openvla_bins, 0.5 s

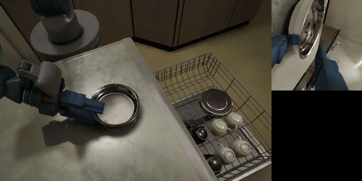R -97 47 494, 94 26 21, 33 -53 -78, 55. Camera 1142, -7 -56 -83

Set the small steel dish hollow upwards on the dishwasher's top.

135 130 127 134 77 162 196
